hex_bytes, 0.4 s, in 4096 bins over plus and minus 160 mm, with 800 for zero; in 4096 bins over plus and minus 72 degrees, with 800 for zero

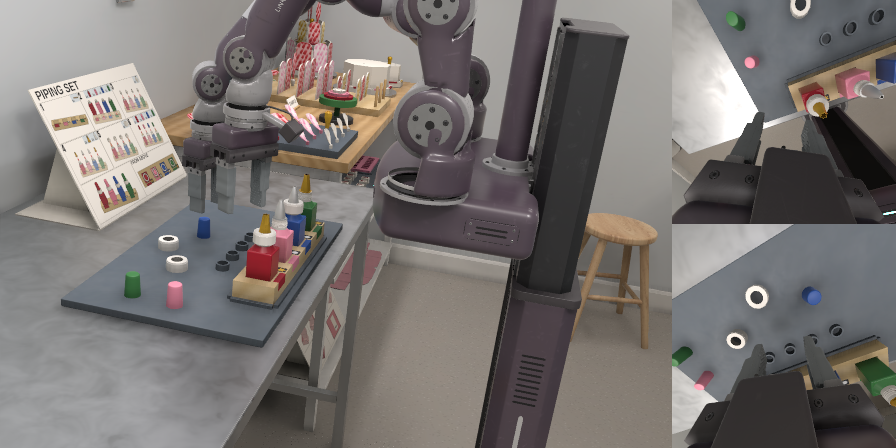R -191 480 1356, 2 100 0, 47 -1 88, 53. L -108 398 1143, 1 100 0, 71 -1 70, 53. Base. Camera 596, 3 35 94, 100 -10 0

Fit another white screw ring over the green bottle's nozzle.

A976C6A3E7FE7FB4496F97D56C07AD8007FF5386F1800800800
